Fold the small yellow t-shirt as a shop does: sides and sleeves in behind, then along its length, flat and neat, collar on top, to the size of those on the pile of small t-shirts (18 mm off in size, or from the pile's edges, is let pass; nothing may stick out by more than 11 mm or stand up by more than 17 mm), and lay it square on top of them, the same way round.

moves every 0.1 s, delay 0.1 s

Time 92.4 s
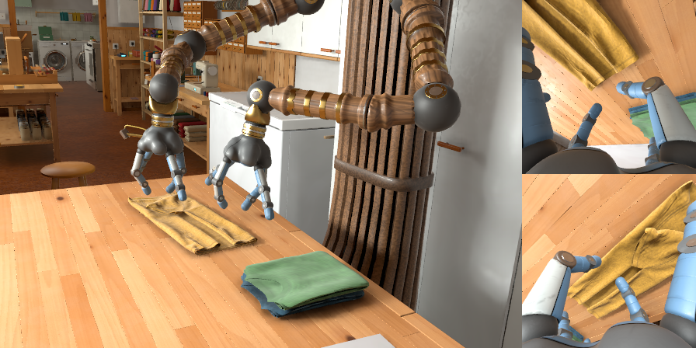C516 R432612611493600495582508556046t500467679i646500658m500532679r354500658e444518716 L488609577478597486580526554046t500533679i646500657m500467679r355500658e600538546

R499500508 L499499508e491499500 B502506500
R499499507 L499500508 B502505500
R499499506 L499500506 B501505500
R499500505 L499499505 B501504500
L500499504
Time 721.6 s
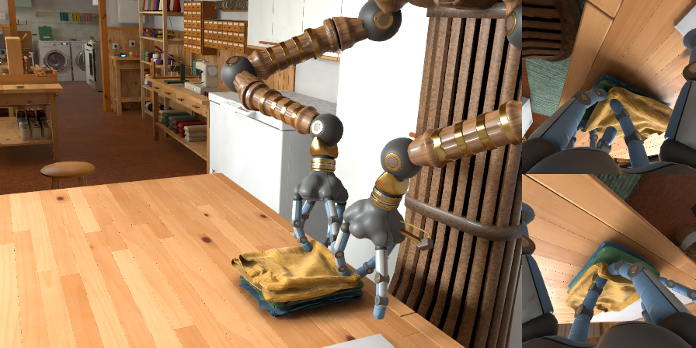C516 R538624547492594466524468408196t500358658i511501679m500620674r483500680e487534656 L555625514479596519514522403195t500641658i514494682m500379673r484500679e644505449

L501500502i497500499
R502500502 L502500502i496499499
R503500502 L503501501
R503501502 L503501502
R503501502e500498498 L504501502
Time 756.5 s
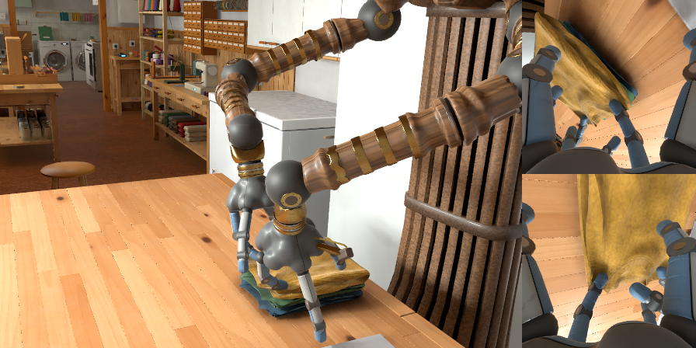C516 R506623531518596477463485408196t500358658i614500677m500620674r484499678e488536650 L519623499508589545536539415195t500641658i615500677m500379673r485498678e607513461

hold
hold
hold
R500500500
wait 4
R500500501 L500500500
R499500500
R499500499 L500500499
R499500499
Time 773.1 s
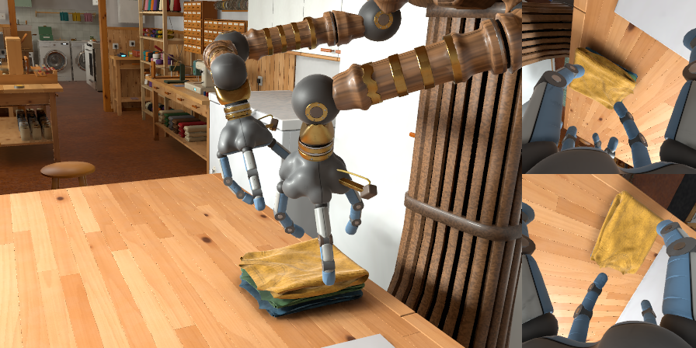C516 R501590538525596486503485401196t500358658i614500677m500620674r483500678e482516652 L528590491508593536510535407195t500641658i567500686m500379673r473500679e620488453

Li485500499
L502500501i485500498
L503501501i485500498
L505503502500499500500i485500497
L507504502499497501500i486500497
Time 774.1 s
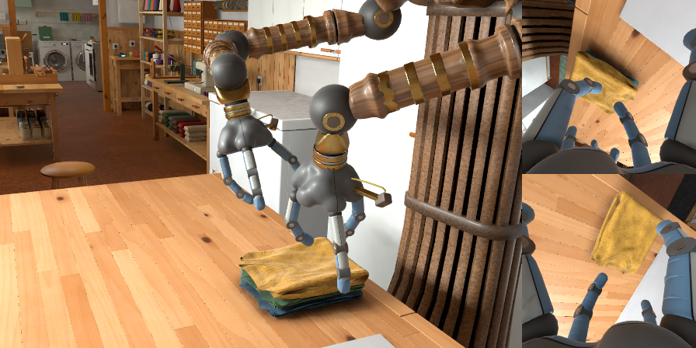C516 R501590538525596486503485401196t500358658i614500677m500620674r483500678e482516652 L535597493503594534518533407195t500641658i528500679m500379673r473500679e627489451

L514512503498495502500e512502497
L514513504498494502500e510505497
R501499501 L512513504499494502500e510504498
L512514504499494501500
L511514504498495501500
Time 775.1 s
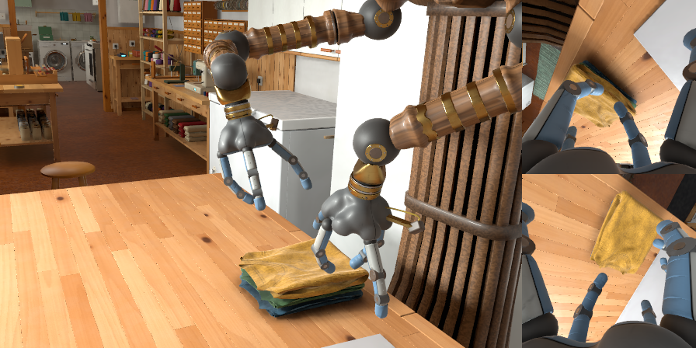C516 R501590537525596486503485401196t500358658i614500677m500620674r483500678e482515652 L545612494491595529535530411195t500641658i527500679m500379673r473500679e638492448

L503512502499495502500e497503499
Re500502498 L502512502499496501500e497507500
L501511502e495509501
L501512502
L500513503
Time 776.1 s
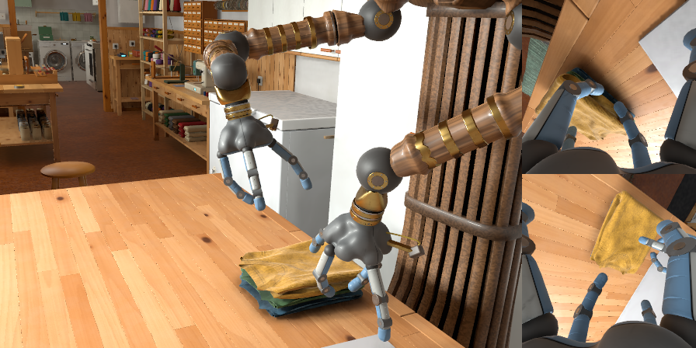C516 R501590537525596486503485401196t500358658i614500677m500620674r483500678e482516652 L545624496488596527539529413195t500641658i527500679m500379673r473500679e636499449

L500504502
L500503502
hold
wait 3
L500500502
hold
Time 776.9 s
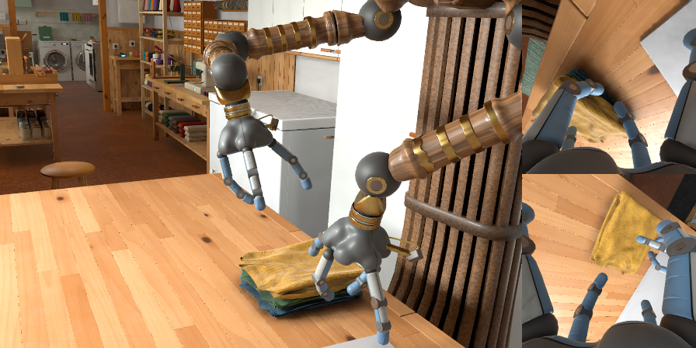C516 R501590537525596486503485401196t500358658i614500677m500620674r483500678e482516652 L545626496488596527539529413195t500641658i527500679m500379673r473500679e636500449

L500500503
L499500503
L499500504
L499499504
L499499504
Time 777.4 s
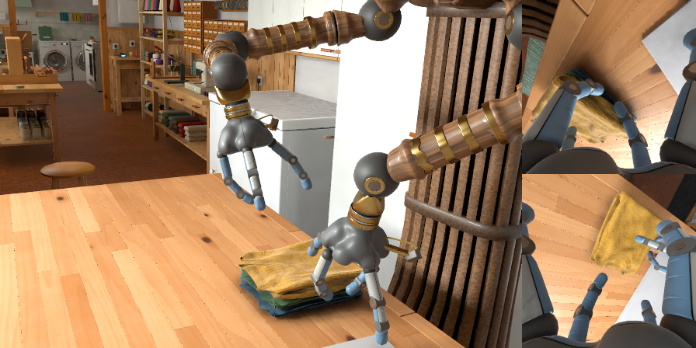C516 R501590537525596486503485401196t500358658i614500677m500620674r483500678e482516652 L544626497488596527539529413195t500641658i527500679m500379673r473500679e635501449

Le494499501
L500500503500499501500
L499499504
L499498504
L499498504
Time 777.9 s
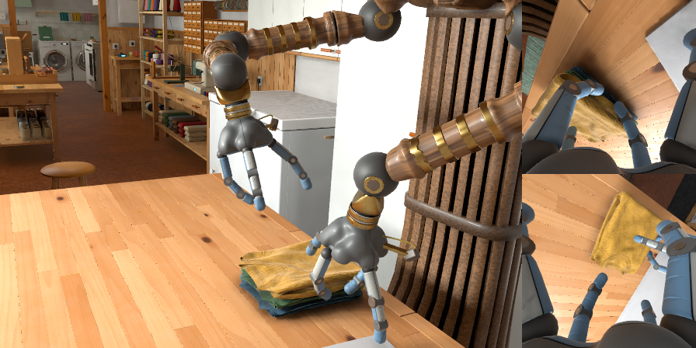C516 R501590537525596486503485401196t500358658i614500677m500620674r483500678e482516652 L544626498487596527540530413195t500641658i527500679m500379673r473500679e634500450

hold
L500499503
L499498504
L499498504
L499498503
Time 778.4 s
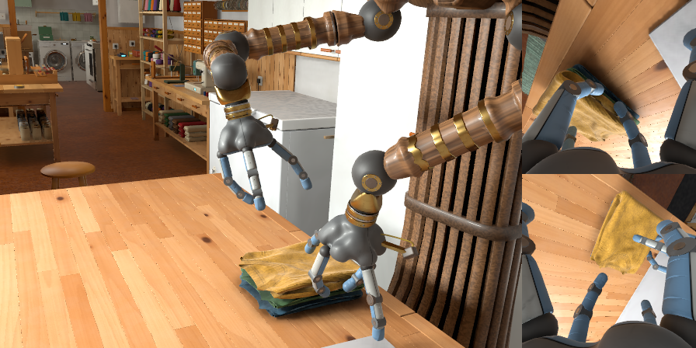C516 R501590537525596486503485401196t500358658i614500677m500620674r483500678e482516652 L543626500487595527540530413195t500641658i527500679m500379673r473500679e633500450

L499499503
L500499504
L500499504
L500498503
hold
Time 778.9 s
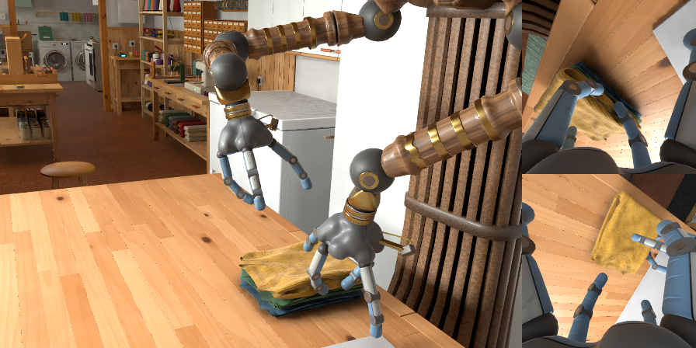C516 R501590537525596486503485401196t500358658i614500677m500620674r483500678e482516652 L543625501487596527540530413195t500641658i527500679m500379673r473500679e632500450

L500499501
hold
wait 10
L500499502
L500499503
hold
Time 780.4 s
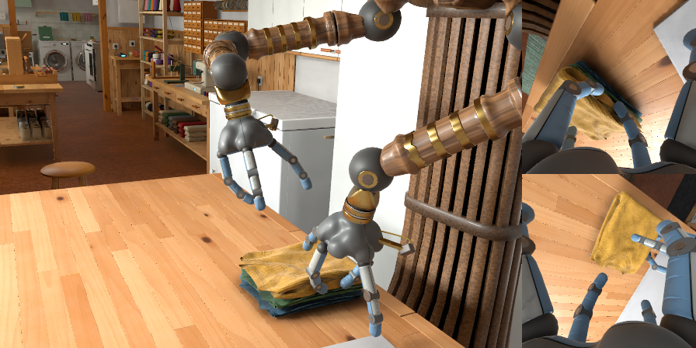C516 R501590537525596486503485401196t500358658i614500677m500620674r483500678e482516652 L542625501487596527540530413195t500641658i527500679m500379673r473500679e632500450

L500500503
L500500503499501499500
L500499504
L499499504500500500500
hold
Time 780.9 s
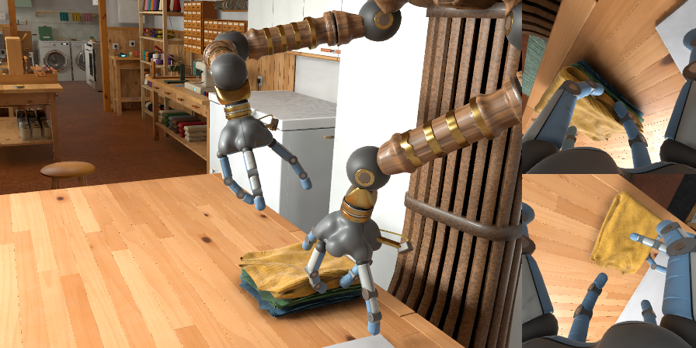C516 R501590538525596486503485401196t500358658i614500677m500620674r483500678e482516652 L542625502488596526539529413195t500641658i527500679m500379673r473500679e631500450

L500499503
L500499503
L499500503
L500500503
hold
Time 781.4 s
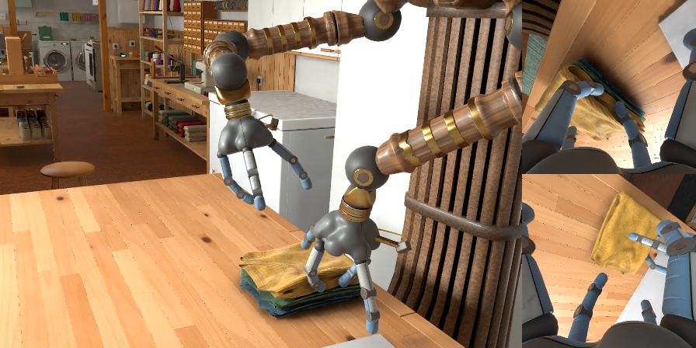C516 R501590537525596486503485401196t500358658i614500677m500620674r483500678e482516652 L541625503488596527539529413195t500641658i527500679m500379673r473500679e630500450

hold
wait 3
L501499500
L501499498
L502499497
L502500497
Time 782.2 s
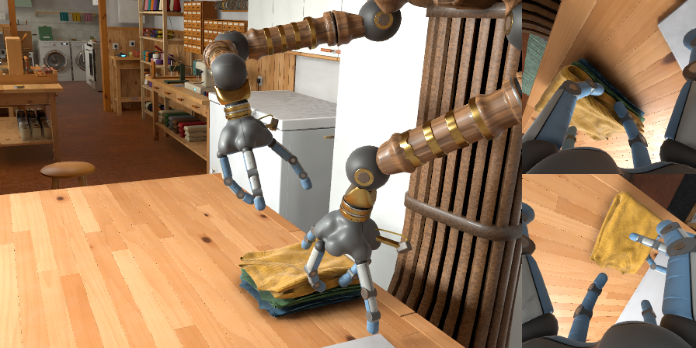C516 R501590538525596486503485401196t500358658i614500677m500620674r483500678e482516652 L542625502488596527539529413195t500641658i527500679m500379673r473500679e631500450

L502499497500501500500
L503499497
L503499497
L502499497e499498500
L502499497
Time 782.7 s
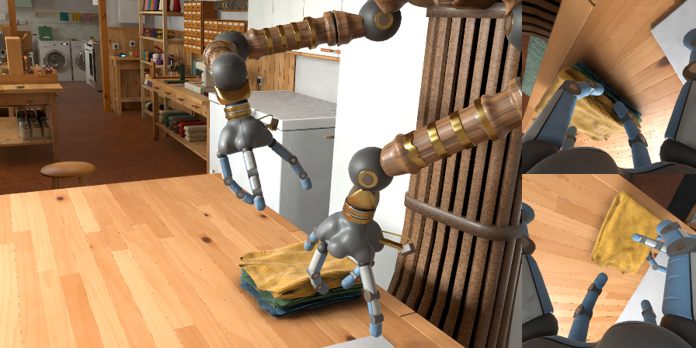C516 R501590537525596486503485401196t500358658i614500677m500620674r483500678e482516652 L543625500488596527539529413195t500641658i527500679m500379673r473500679e632499450

L503498498
L503498498
L502496497
L502495497
L503493497
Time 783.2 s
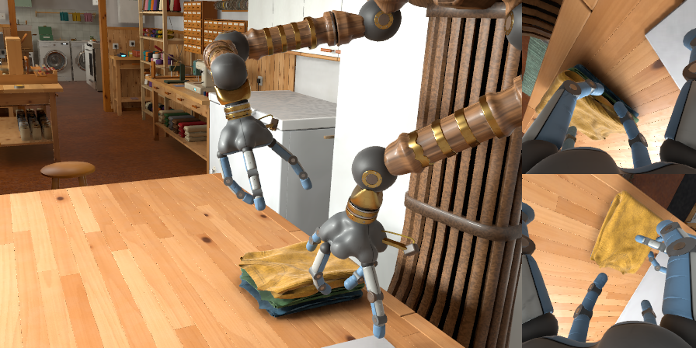C516 R501590537525596486503485401196t500358658i614500677m500620674r483500678e482516652 L544623498488596527539529413195t500641658i527500679m500379673r473500679e634498449

L503492497
L502491497
L502491497
L502493498
L502495500
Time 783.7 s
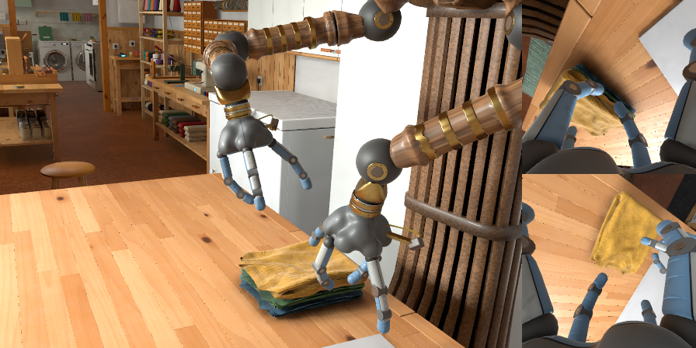C516 R501590537525596486503485401196t500358658i614500677m500620674r483500678e482516652 L545619496488596527539529413195t500641658i527500679m500379673r473500679e637495449

hold
L500499501
hold
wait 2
L500498502
L499496503
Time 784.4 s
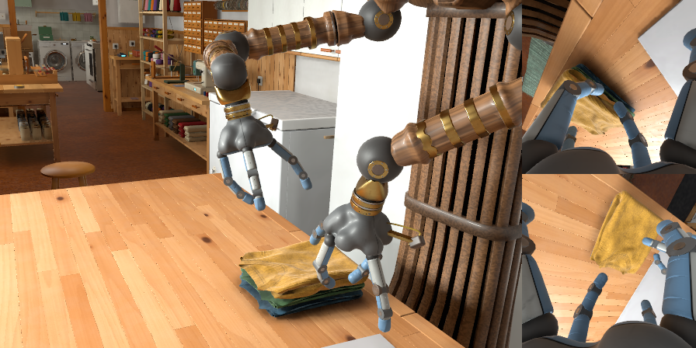C516 R501590537525596486503485401196t500358658i614500677m500620674r483500678e482516652 L545619496488596527539529413195t500641658i527500679m500379673r473500679e637495449

L499495504
L498495505
L497494506
L496495507e492496501
L496496507500499500500
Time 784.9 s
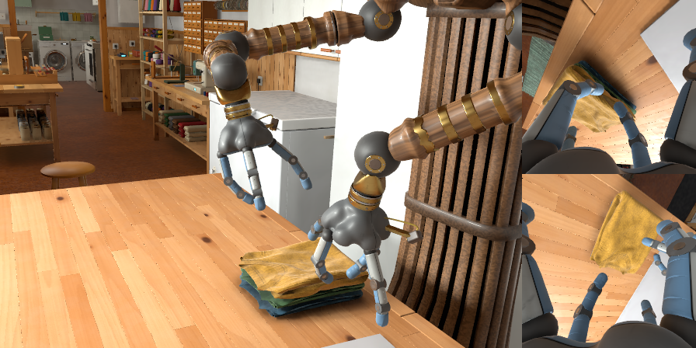C516 R501590537525596486503485401196t500358658i614500677m500620674r483500678e482516652 L543616498488596527539529413195t500641658i527500679m500379673r473500679e635493449

L496498507
L496498507
L495501508
L495501509
L495502508
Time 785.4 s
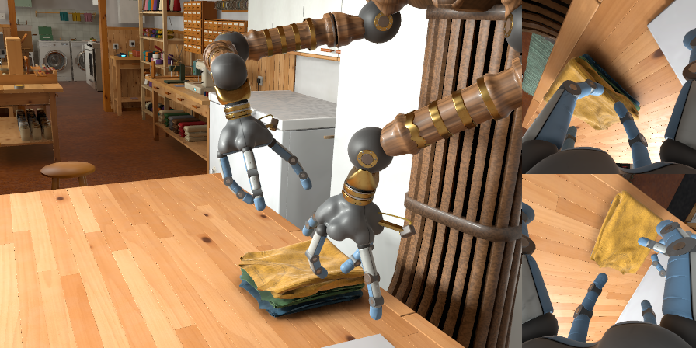C516 R501590537525596486503485401196t500358658i614500677m500620674r483500678e481516652 L541616501488596527540529413195t500641658i527500679m500379673r473500679e632494450

L496502506
L498503504
L500503503
L500504503
L500505503
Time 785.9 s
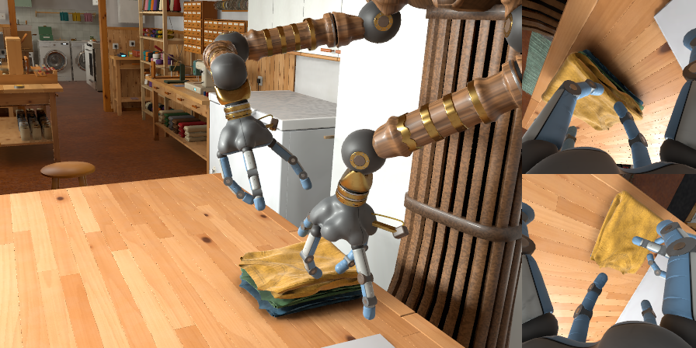C516 R501590538525596486503485401196t500358658i614500677m500620674r483500678e481516652 L539618503488596527540529413195t500641658i527500679m500379673r473500679e630495450

L500506502
L500506502
L501506502
L501506501e494503502
L501506501e494503502
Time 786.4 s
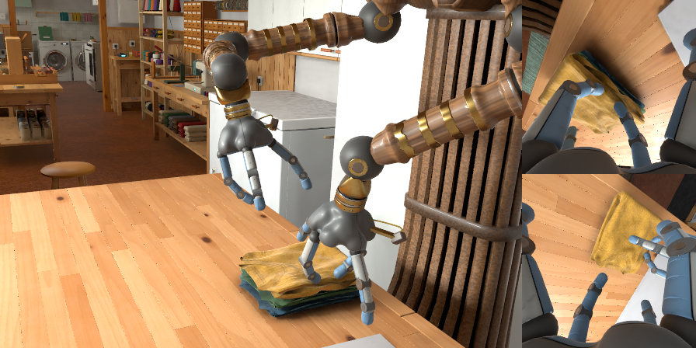C516 R501590538525596486503485401196t500358658i614500677m500620674r483500678e482516652 L539621504488596527540529413195t500641658i527500679m500379673r473500679e629497451

L500505501e497504501
L501504502e497506501
L500501501e497504501
Le497503501
hold
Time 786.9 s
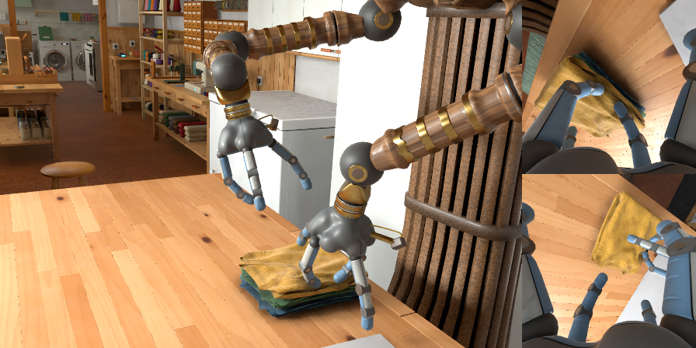C516 R501590537525596486503485401196t500358658i614500677m500620674r483500678e482516652 L539623504488596527540529413195t500641658i527500679m500379673r473500679e628498451

hold
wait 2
L501498501
L501497501
L501495502
L501493502
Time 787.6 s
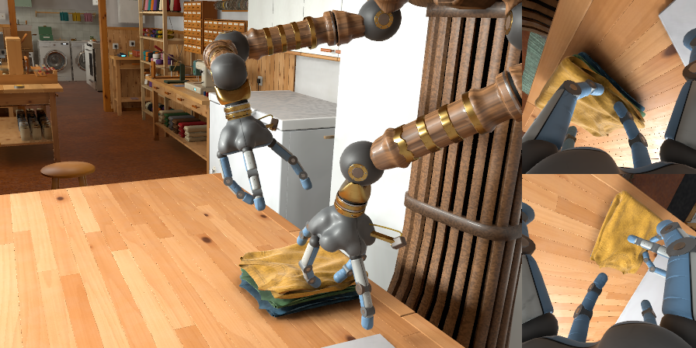C516 R501590538525596486503485401196t500358658i614500677m500620674r483500678e482516652 L539623504488596527540529413195t500641658i527500679m500379673r473500679e628498451

L500491501499500501500
L500490500
L501490501
L501489501
L501488500
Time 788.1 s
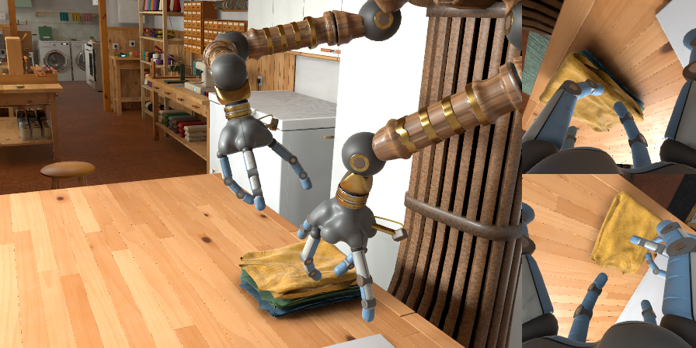C516 R501590538525596486503485401196t500358658i614500677m500620674r483500678e482516652 L539618504487596526539529413195t500641658i527500679m500379673r473500679e630494450

L501487499
L502486498
Re500500497 L502484497e503491499
L503483495e502490500
L504482494e506491499
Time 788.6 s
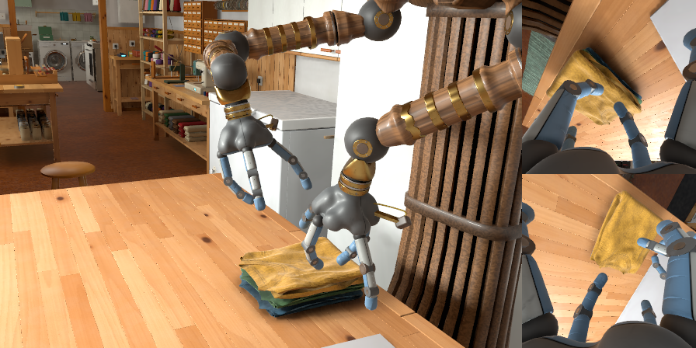C516 R501590537525596486503485401196t500358658i614500677m500620674r483500678e482516652 L540610502487596526539529413195t500641658i527500679m500379673r473500679e633488450

L504482493e507491499
L503483493
L504485494
L503489496
L501493498
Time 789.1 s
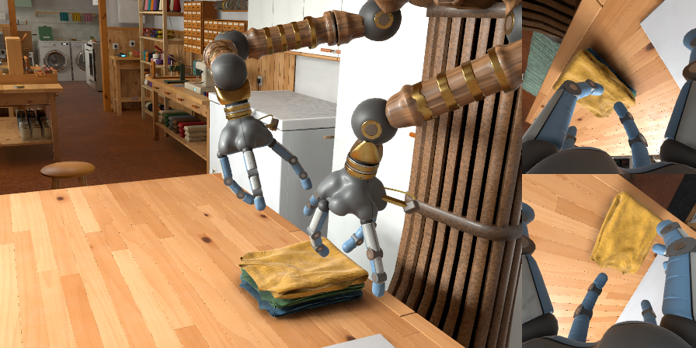C516 R501590537525596486503485401196t500358658i614500677m500620674r483500678e482515652 L542601498487596526539529413195t500641658i527500679m500379673r473500679e637483449

L500496500
hold
hold
hold
Ri494500502r494500500
Ri485500505
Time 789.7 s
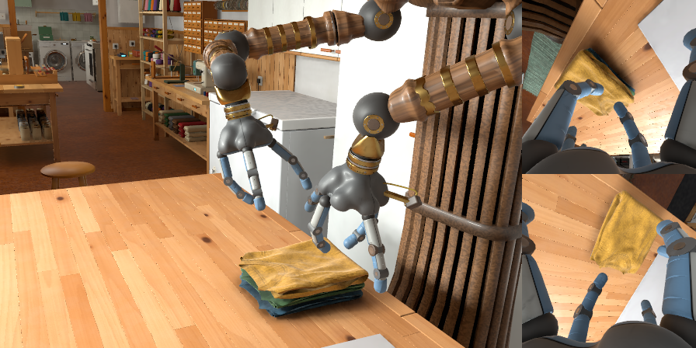C516 R501590537525596486503485401196t500358658i611500678m500620674r481500678e482515652 L542600497487596526539529413195t500641658i527500679m500379673r473500679e638483449

Rr494500500
Ri485500504r493500501
Ri485500503
Ri485500503
Ri485500502r499500500
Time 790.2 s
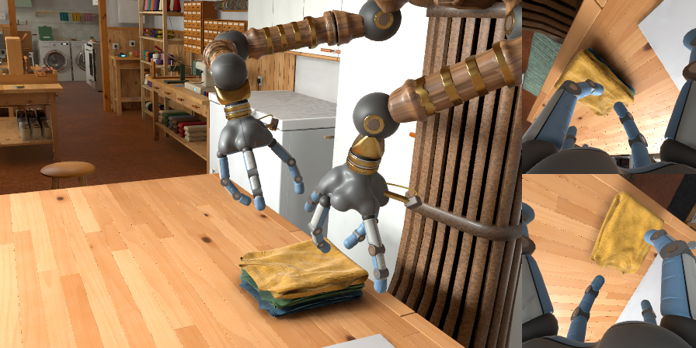C516 R501590537525596486503485401196t500358658i588500684m500620674r473500679e482515652 L542600497487596526539529413195t500641658i527500679m500379673r473500679e638483449

Ri485500502
Ri485500501
Ri485500500
Ri485500500
Ri485500499
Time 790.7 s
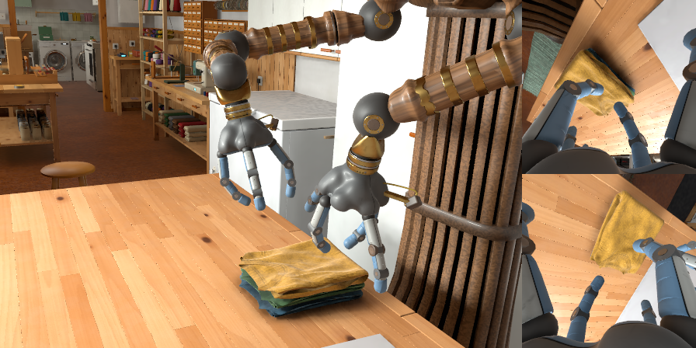C516 R501590537525596486503485401196t500358658i567500685m500620674r473500679e482515652 L542600497487596526539529413195t500641658i527500679m500379673r473500679e638483449

Ri485500499
R501500502500499500500i485500498 L501500501
R501502503i486500498
R501503504499499501500i487500498 L502501501
R501505505498498501500i488500498 L502502501
